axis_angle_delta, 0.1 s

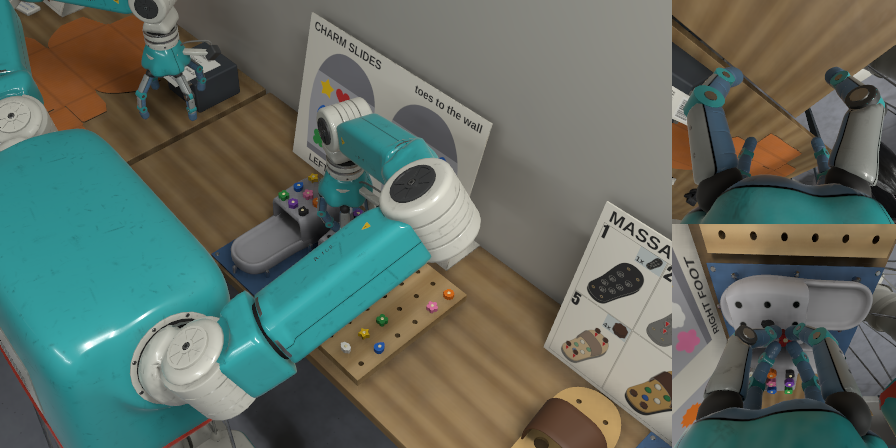R 417 -71 113, -1 0 -100, -76 65 0, 12, tips 0 -13 123, 11 0 123, 0 13 124, -14 0 123. L 346 350 156, -1 0 -100, 6 -100 0, 109, tips 0 61 123, 61 0 123, 0 -61 123, -61 0 123. Base. Camera -151 -773 1075, 42 54 -73, 78 -62 -1

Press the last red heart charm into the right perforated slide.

right position: 1.6 2.1 -0.4; rotation: 0.50 -0.86 -0.05 0.4; gripper: 0.0; thumb: 0.0 0.6 -0.2; index: -0.6 0.1 -0.3; middle: 0.0 -1.1 -0.5; ring: 0.9 0.0 -0.4
left position: 0.0 0.0 0.0; gripper: 10.8; thumb: 0.0 0.0 0.0; index: 0.0 0.0 0.0; middle: 0.0 0.0 0.0; ring: 0.0 0.0 0.0
base: 0.0 0.0 0.0
